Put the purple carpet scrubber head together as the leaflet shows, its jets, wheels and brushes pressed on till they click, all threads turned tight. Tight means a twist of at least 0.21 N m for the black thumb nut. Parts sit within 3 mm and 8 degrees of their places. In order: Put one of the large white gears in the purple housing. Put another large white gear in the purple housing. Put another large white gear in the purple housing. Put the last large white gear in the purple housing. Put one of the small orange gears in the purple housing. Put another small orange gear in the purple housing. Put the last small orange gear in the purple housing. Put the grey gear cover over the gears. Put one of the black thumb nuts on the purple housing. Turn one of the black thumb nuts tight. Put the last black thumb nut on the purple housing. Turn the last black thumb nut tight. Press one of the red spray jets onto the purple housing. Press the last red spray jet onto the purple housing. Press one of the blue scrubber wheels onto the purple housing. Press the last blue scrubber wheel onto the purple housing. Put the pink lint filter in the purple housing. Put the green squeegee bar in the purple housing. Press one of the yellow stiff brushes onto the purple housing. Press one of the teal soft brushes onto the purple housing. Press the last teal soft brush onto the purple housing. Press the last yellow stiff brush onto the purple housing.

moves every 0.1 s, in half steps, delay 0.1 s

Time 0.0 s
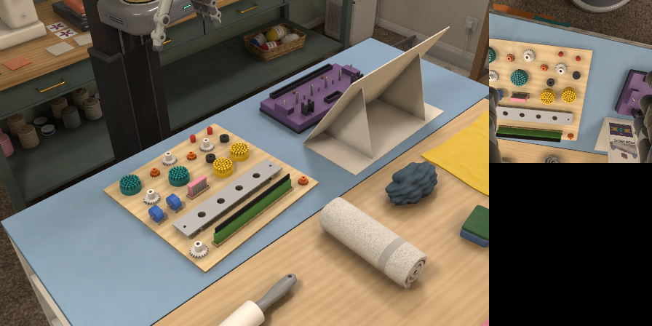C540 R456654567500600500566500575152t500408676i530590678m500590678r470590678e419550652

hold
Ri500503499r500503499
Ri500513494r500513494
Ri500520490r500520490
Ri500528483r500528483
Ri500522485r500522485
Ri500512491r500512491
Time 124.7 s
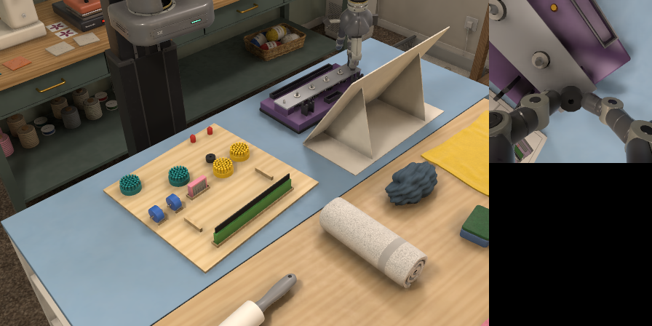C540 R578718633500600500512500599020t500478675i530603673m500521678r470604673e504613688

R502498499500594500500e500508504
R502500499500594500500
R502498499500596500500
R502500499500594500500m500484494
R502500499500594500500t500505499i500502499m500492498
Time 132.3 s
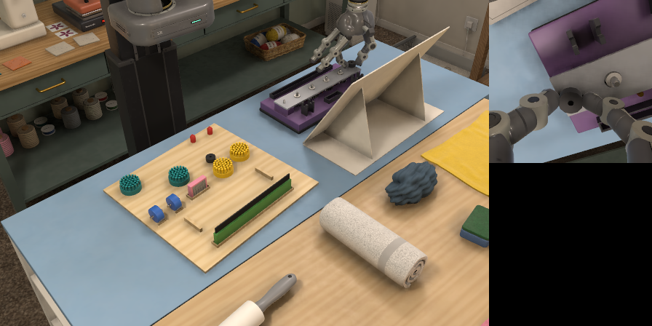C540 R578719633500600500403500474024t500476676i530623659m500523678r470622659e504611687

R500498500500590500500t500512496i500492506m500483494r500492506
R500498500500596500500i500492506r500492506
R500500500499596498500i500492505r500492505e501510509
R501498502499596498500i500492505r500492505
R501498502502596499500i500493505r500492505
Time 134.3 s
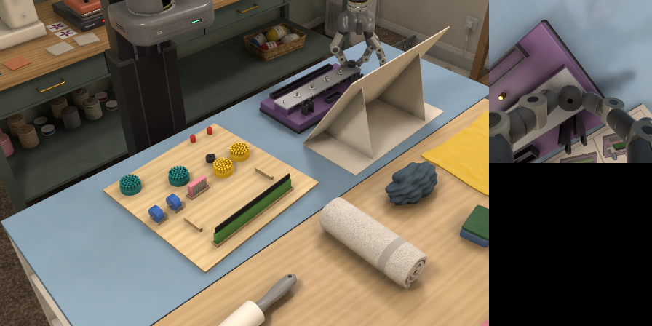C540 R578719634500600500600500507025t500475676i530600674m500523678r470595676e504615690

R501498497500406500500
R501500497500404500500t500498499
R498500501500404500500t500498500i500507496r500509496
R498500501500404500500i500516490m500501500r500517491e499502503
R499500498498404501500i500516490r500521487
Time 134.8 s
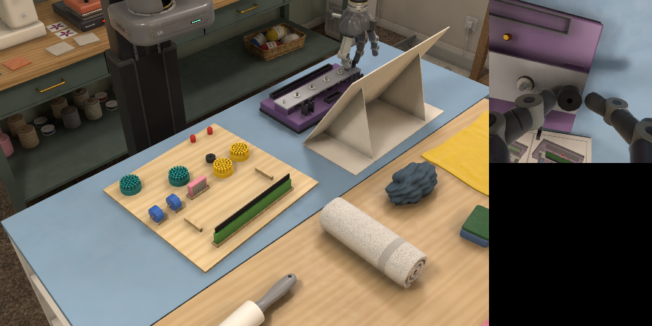C540 R578718634500600500555500583032t500471675i530603673m500526678r470600674e504614689

R499502498498404501500i500514490r500518487
R498500501500404500500i500510491r500512491
R498498501500404500500i500507493r500508493
R500498500500406500500i500505495r500505496
R502500499500406500500i500504497
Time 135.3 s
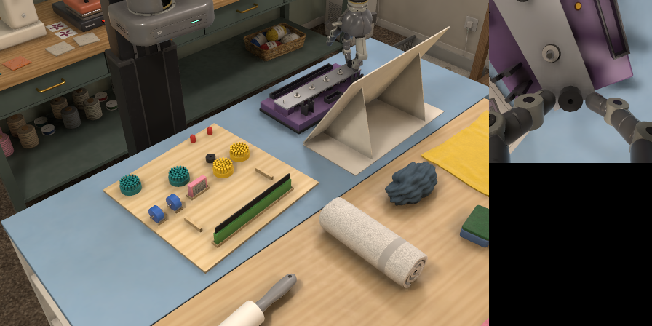C540 R578719634500600500466500594033t500471675i530622659m500527678r470622659e504613689

R499500498500406500500i500502499r500504496e500500500
R499500498500406500500r500502498
R500500500500404500500
R500500500500404500500t500502500m500497500
R500498500500404500500t500504500m500496500
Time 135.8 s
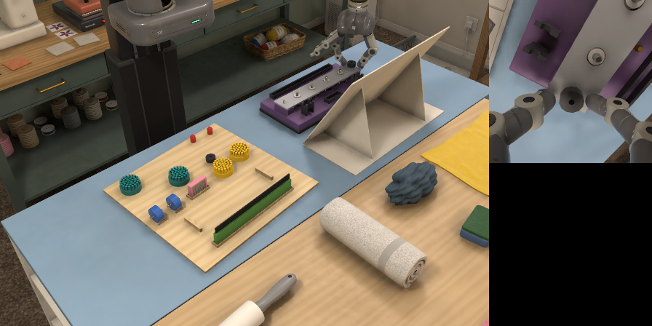C540 R578719634500600500404500529033t500471675i530625657m500527678r470622659e504612687

R498498501500408500500m500496500e498496501
R498500501502438499500t500504500m500496500
Rt500504500m500501500
R499500498500498500500t500499500m500499500
R500500500t500503499i500497502m500492498r500501499
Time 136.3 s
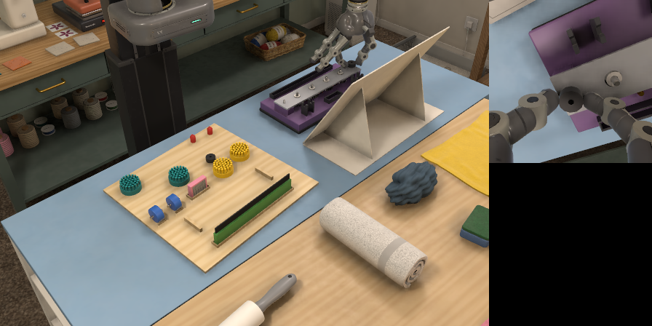C540 R578719634500600500403500474026t500475676i530625657m500525678r470622659e504611687

R500500500500504500500t500508497i500493506m500485495r500497502
R500500500499534498500t500511497i500493506m500483494r500493506
R500500500499572498500t500510497i500492506r500492506
R500498500500592500500t500510497i500492506m500483494r500494504
R500498500500596500500i500492506r500495503
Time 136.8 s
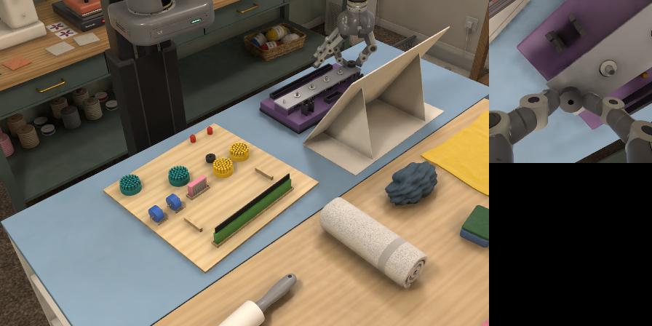C540 R578719634500600499400500502023t500476675i530617663m500522678r470614666e504611688

R502500499500596500500i500492505r500493504e501512506
R500498500500594500500i500492505r500492505
R500498500502594499500i500492505r500492505
R502500499502596499500i500492505r500493504
R500498500500596500500
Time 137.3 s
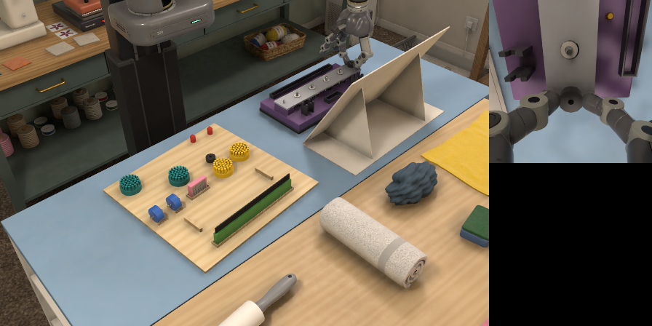C540 R578719634500600500449500586022t500476675i530604672m500522678r470602673e504613688

R500498500500596500500
R502500499500596500500e500508504
R502498499500594500500r500498501
R502498499500594500500
R502498499500596500500
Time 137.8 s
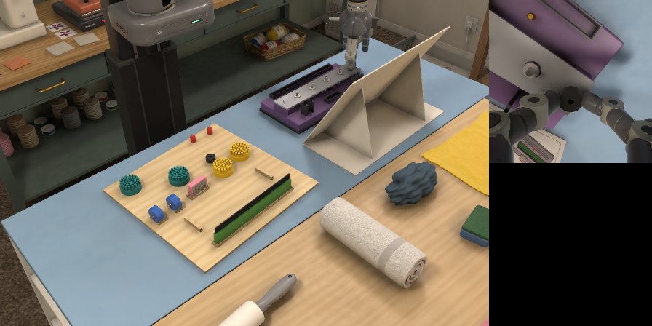C540 R578719634500600500538500592022t500476675i530599675m500522678r470599675e504614689

R500498500500596500500
R502498499500596500500e500506504
R502498499500596500500t500508497m500488496
R502498499500594500500t500503499m500496499
R502498499501586497500t500499500m500501500
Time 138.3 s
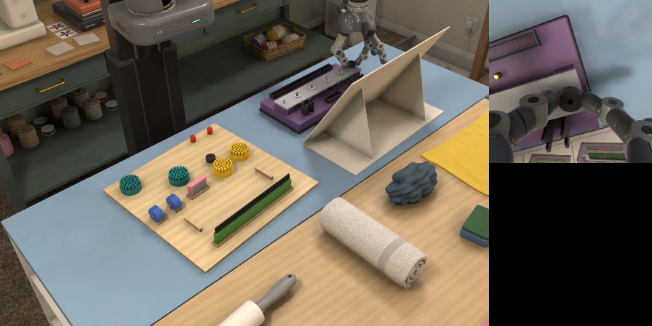C540 R578719634499600499597501524023t500476675i530599675m500522678r470598675e504615690

R500498500501522497500t500498500m500502500
R499500503500444500500t500497500m500504500
R501500502500408500500m500504500e499504503
R500500500500404500500
R499500498498404501500
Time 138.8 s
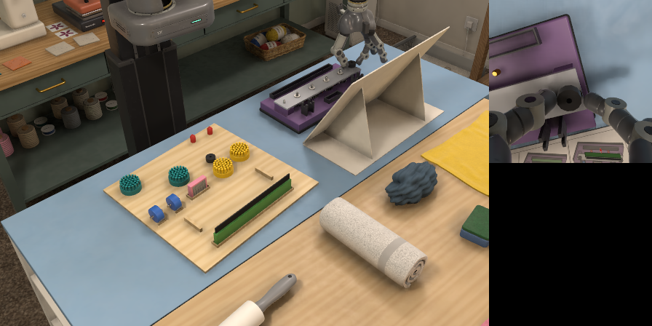C540 R578719634501600500589500545030t500472676i530599675m500526678r470598675e504615690

R499500498498404501500t500499500i500512492r500513492
R500500500500404500500i500515491m500501500r500516490
R500500500500404500500t500499500i500516490r500516490
R497500499500404500500t500499500i500514490r500515489e500500500
R499500498500406500500i500508494r500511491
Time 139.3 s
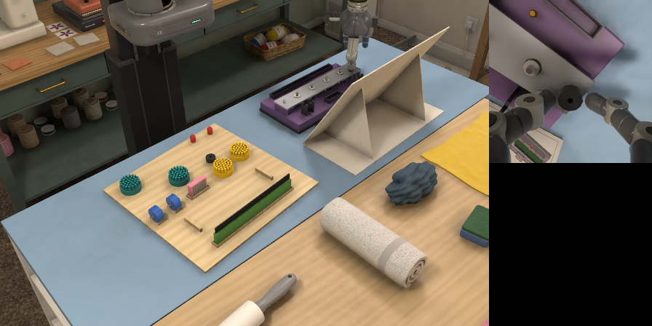C540 R578719634500600500517500599033t500471676i530615665m500527678r470614666e504613689

R500500500498406501500i500505495r500508493
R500498500498404501500i500505496
R500500500500404500500
R499500498500406500500r500501499e499496498
R499500498500406500500
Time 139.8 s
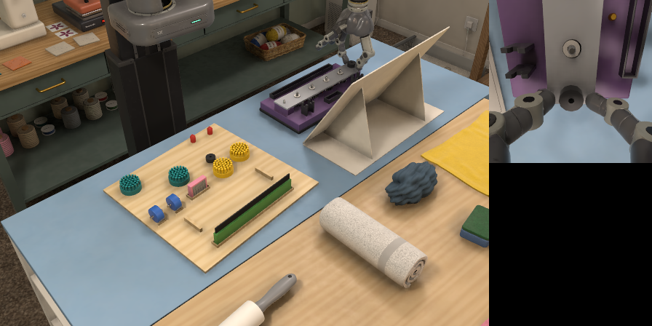C540 R578719634500600500431500573033t500471676i530624657m500527678r470624657e504613688

R498500501500406500500
R500498500500404500500t500505500m500496500r500501500e498498501
R499498498500404500500
R500500500500412500500t500505500m500496500
R500500500500446500500t500505500m500496500
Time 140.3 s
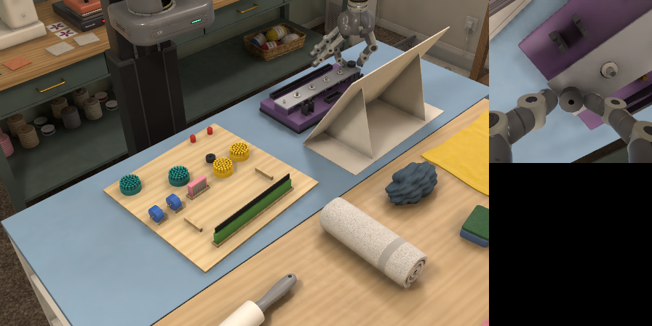C540 R578719634500600500401500489027t500474676i530625657m500524678r470625656e504612687

Rt500505500m500501500
Rt500503499i500499501m500494498r500499501
Rt500507497i500495505m500487496r500495504
R497500499500508500500t500510495i500493506m500481493r500492506
R498500501500542500500t500510496i500491507m500483494r500493506
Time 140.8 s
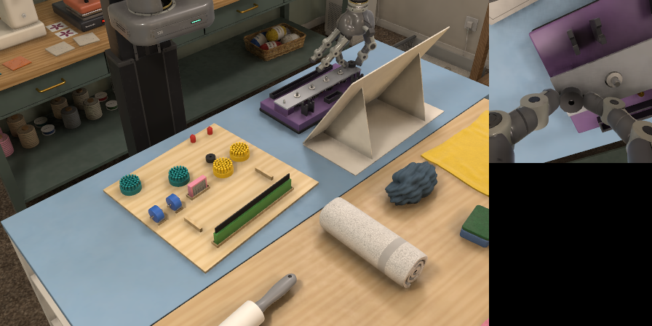C540 R578719633500600500403500475023t500476676i530622659m500523678r470622660e504611687

R500498500500576500500t500512496i500491507m500483494r500492506
R500498500500592500500i500494504r500492506
R500498500499596498500i500497502r500492506
R501498502499596498500r500492505e499508510
R501498502502596499500t500511496r500492505
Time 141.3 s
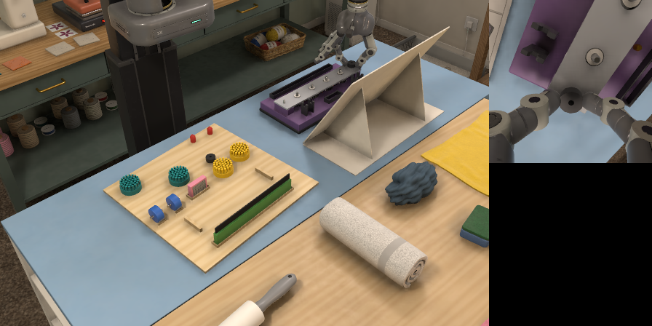C540 R578719633500600499413500549022t500477675i530606672m500523678r470610668e504612688

R501498502502596499500
R501498502500594500500i500502498r500494503
R503498501500594500500
R503498501500596500500r500495502e500508504
R503498501500596500500r500495502
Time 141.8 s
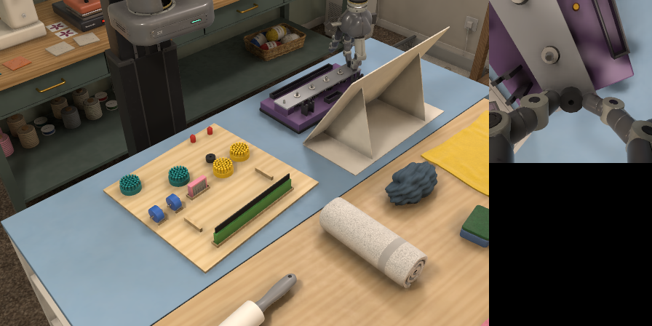C540 R578719633500600500487500599022t500477675i530603674m500523678r470600674e504613688

R503498501499596498500
R503498501499596498500r500496502
R503498501502596499500
R504498500502594499500
R503498498500594500500e500508504
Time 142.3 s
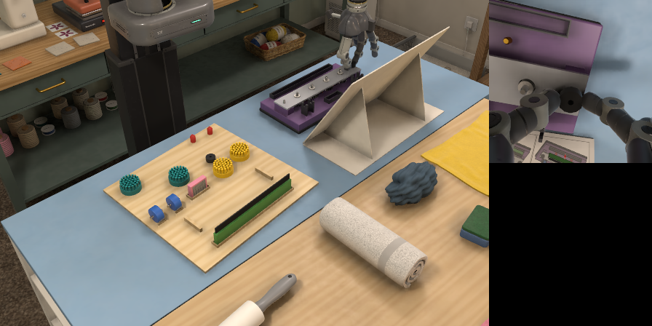C540 R578719634500600500565500576022t500477675i530602674m500522677r470595676e504614689

R502498499500596500500t500508498i500504498m500489497
R502498499500596500500t500502499i500501499m500497499
R502498496500576500500t500499500i500499500m500501500
R501498497500506500500t500498500i500499501m500503500
R500498500500436500500t500497500i500497502m500504500
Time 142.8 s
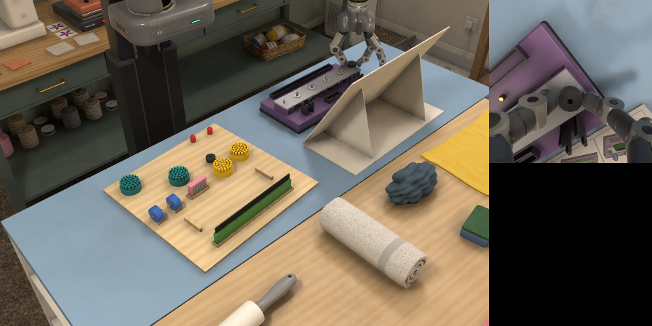C540 R578719633500600500600500500025t500474676i530601674m500523678r470594677e504615690

R500500500500408500500i500497502e499502503
R500500500500402500500t500498500i500504498r500506497
R500500500500402500500t500498500i500513491r500516491
R500500500500404500500i500516489r500517491
R497500499500404500500i500517487r500516490
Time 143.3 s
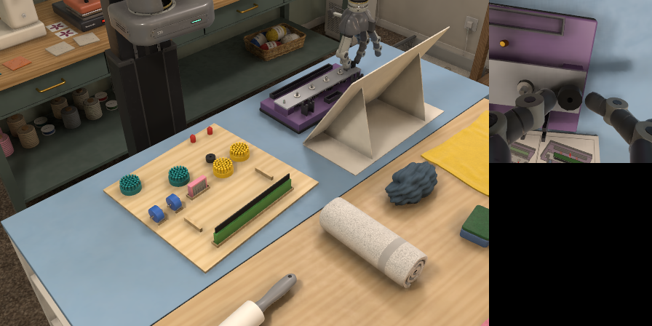C540 R578719633500600500564500577032t500471676i530607670m500527678r470604672e504614689

R499500498500404500500i500513490m500501500r500515489e498502504
R499500498500406500500i500509493r500512491
R500500500500406500500r500509493
R500498500500404500500
R500500500499404498500i500501499
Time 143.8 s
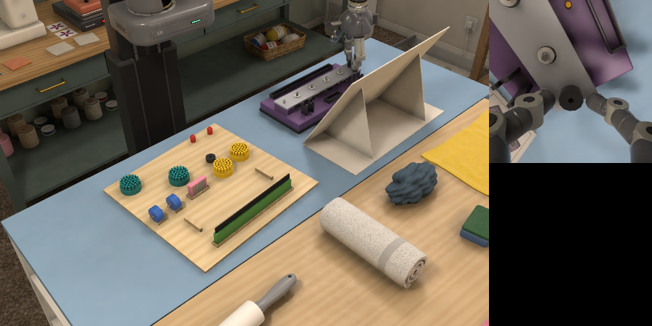C540 R578719634500600500476500597033t500471676i530623658m500528678r470624658e504614689

R500500500499406498500
R498500501498406501500i500502498
R499500498500404500500e500500500
R500498500500404500500
R500498500500406500500t500505500i500502498m500495500
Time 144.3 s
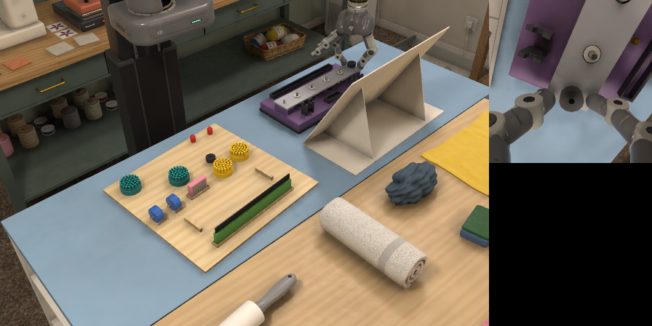C540 R578719633500600500408500539034t500471676i530623659m500528678r470625657e504613688

R500500500500406500500
R499500498500418500500t500505500
R500500500500454500500t500505500m500501500
Rt500501500m500499500
R498500501t500504498i500501499m500492498r500499501
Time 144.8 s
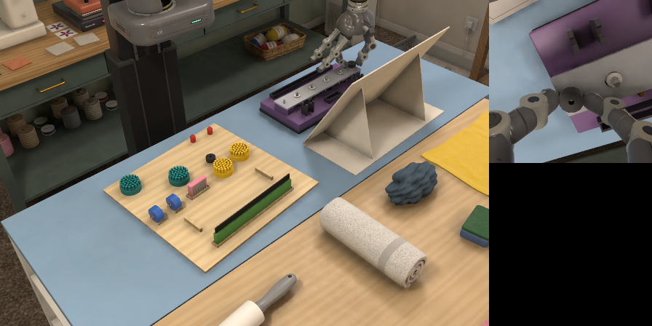C540 R578719633500600500404500474025t500476676i530622660m500525678r470625657e504611687

Rt500508497i500498502m500485496r500495504
R500500500500512500500t500512496i500494505m500482494r500491508
R500498500500548500500i500492506m500484494
R500498500500582500500t500512496i500491506m500483494r500492506e500508507
R500498500500596500500i500494504r500492506
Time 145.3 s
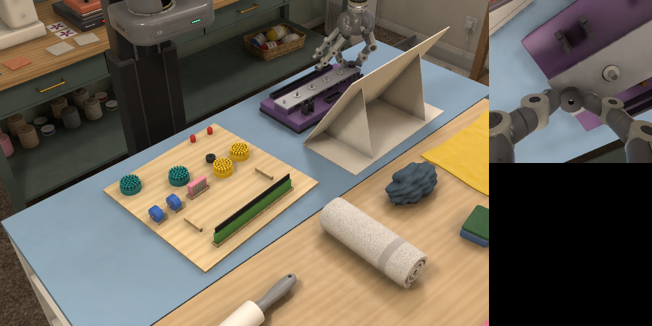C540 R578719633500600500400500499021t500477676i530613667m500522678r470616664e504611687

R500498500500596500500i500498501r500492505
R500498500499596498500r500492505
R500498500499596498500
R501498502500596500500r500494504
R501498502502596499500e502508503
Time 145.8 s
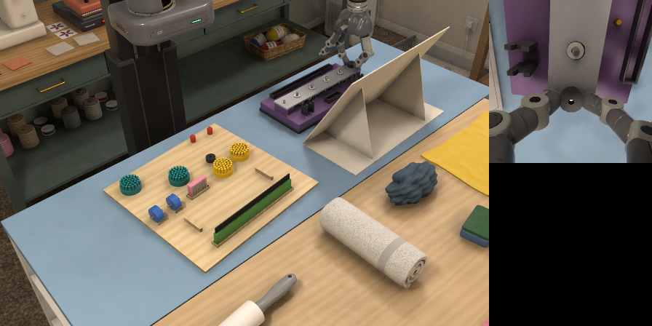C540 R578719633500600499440501580021t500477676i530603673m500522678r470605671e504613688

R501498502502594499500
R503498501500594500500i500505497r500499500
R503498501500596500500r500501499
R503498501500596500500
R503498501500596500500r500498501
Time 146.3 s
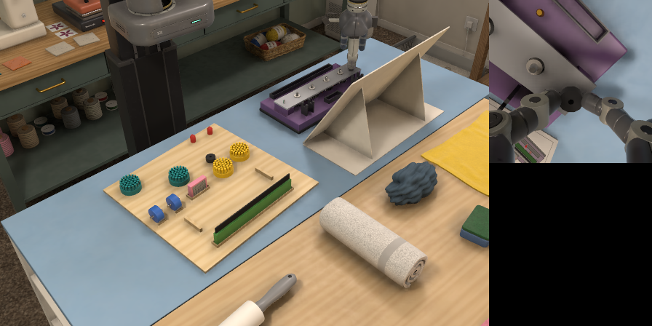C540 R578719634500600500527500596021t500477676i530606671m500522678r470602673e504614689

R502498499500596500500e500508507
R502498499499594498500
R503498501500594500500
R502498499500596500500t500507498m500491497
R503498498500596500500t500501500m500499500r500501500
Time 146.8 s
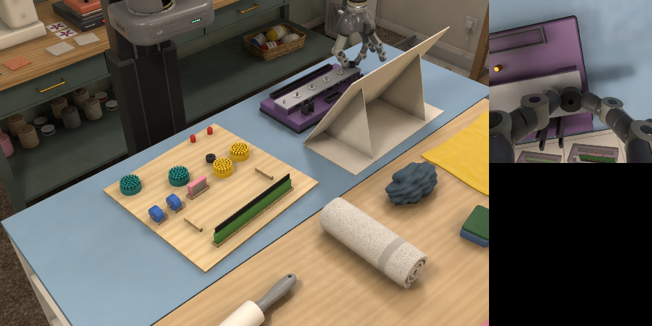C540 R578719634500600500593500536021t500477676i530608671m500521678r470600674e504615690

R502498499500564500500t500499500m500501500
R502498499500488500500t500498500m500503500
R501500497500428500500t500497500m500504500e500502500
R499500498500406500500t500497499m500504500
R500500500500402500500t500497499
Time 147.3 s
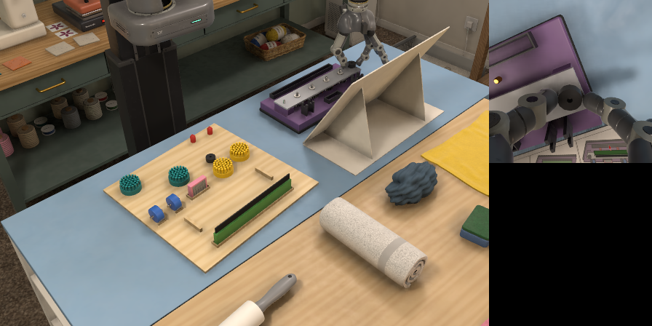C540 R578719633500600500594500535028t500473676i530608671m500525678r470601674e504615690

R500498500500404500500i500508495r500508494
R498500501500404500500t500498500i500511492r500510493e499500503
R497500499500404500500i500508494r500518488
R499500498500404500500i500506495r500516489
R500500500500406500500i500506495r500512490
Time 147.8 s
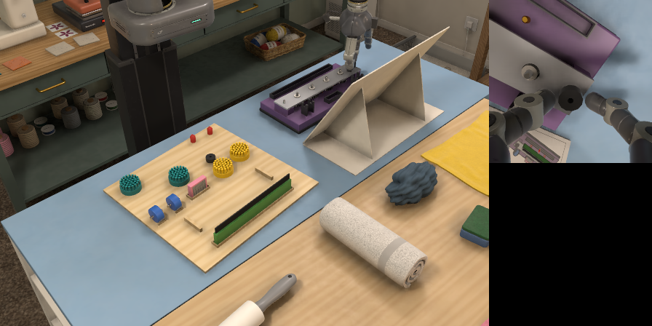C540 R578719634500600500528500596033t500471676i530616664m500527678r470615665e504614689

R500500500500406500500i500508493r500506494
R500500500500404500500r500504496e500502500
R499500498499404498500r500503497
R499500498499406498500i500503497r500503497
R500498500500406500500
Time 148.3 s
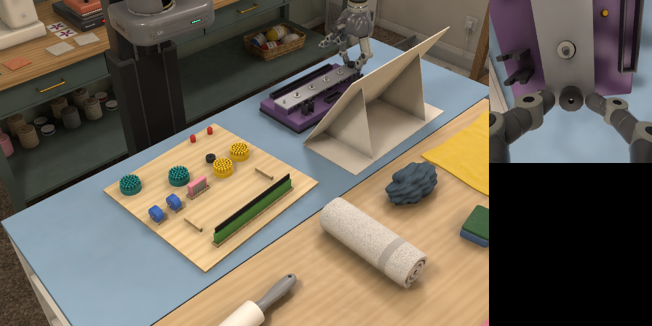C540 R578719633500600500440500580033t500471676i530622659m500527678r470619662e504613689

R500498500500404500500r500503497
R500500500500404500500r500503497e500500500
R500500500500406500500t500505500i500502498m500495500r500507494
R500500500500404500500r500508493
R500498500500424500500m500495500
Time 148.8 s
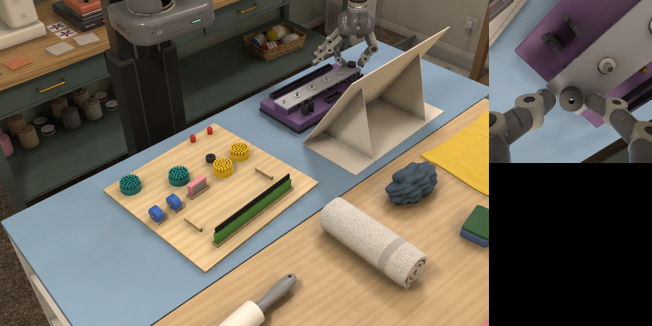C540 R578719634500600500400500500029t500472676i530622660m500525678r470618663e504612688

R498498501499462498500t500505500i500503497m500499500
R498500501t500505500
Rt500501500
Rt500503499i500503497m500492498r500503497
R499500498t500506497i500499501m500485495r500499501
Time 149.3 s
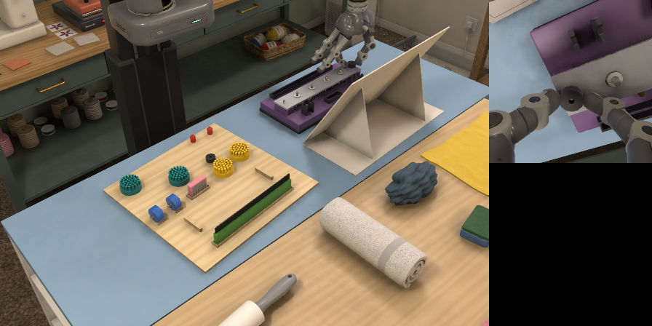C540 R578719634500600500404500473024t500477676i530621660m500524678r470621660e504611687

Rt500510496i500495504m500481493r500495504
R499500498t500510496i500493506r500492506
Rt500511496i500492506m500482493r500492506
Ri500493505r500492506
Ri500495503r500492505
Ri500499501r500495503
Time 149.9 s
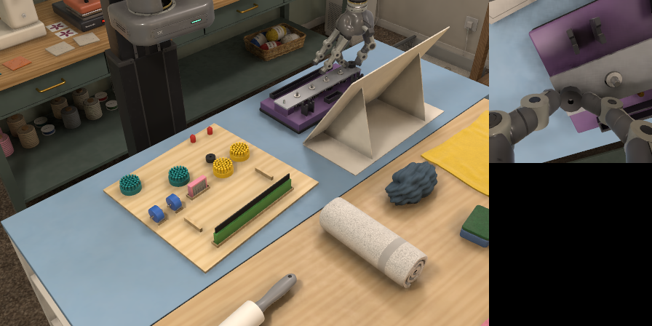C540 R578719634500600500404500474020t500477675i530610669m500521678r470612668e504611687

R499498498500504500500
R499498498500538500500i500503498r500496502
R499500498500576500500
R499500498500592500500m500483494r500495503
R499498498500596500500r500495502e501510506
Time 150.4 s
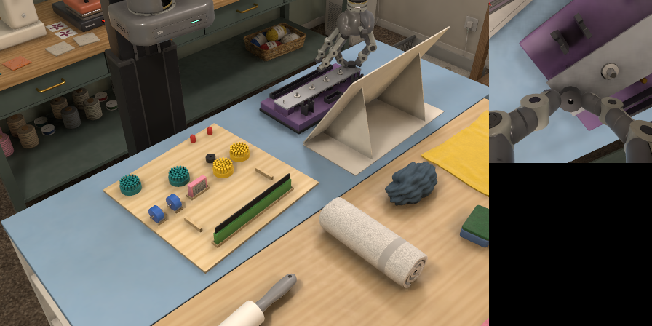C540 R578719634500600500400500503020t500477675i530606672m500521678r470604672e504611688

R499498498500596500500
R500500500500596500500
R499500498500596500500r500496502
R499498498502596499500
R500498500502596499500
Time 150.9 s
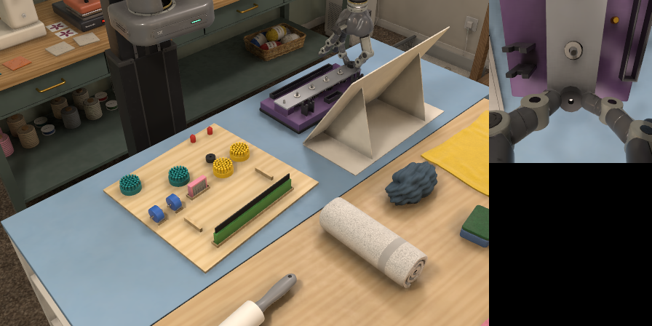C540 R578719633500600499443501582020t500478675i530605672m500521678r470598675e504613689

R500498500500596500500e500506504
R500498500500596500500
R500500500500596500500
R499498498500596500500
R500498500500596500500e500508504
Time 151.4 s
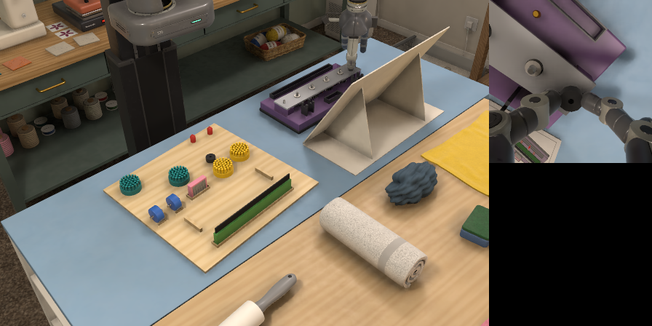C540 R578719634500600500523500597020t500478675i530605672m500521678r470595676e504614689

R502498499500596500500
R502498499500596500500
R501498497502594499500t500507498i500502499m500487496
R499498498502594499500t500502499i500501500m500496499
R499498498500584500500t500499500m500501500
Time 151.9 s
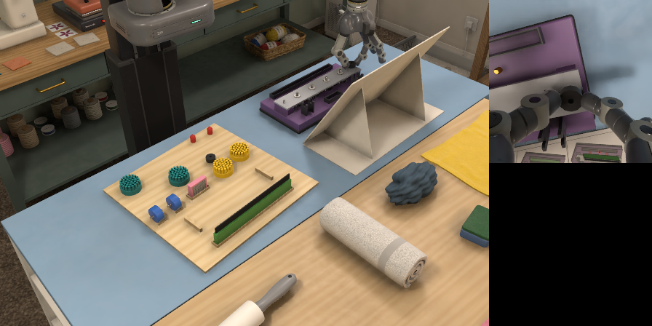C540 R578719634500600500595500532021t500477675i530605672m500521678r470595676e504615690

R501500497500514500500t500498500m500502500e500506504
R500500500500440500500t500497500m500503500
R500500500500408500500t500496500m500504500
R500500500500404500500i500502499r500502499
R500500500500404500500i500504497r500505497
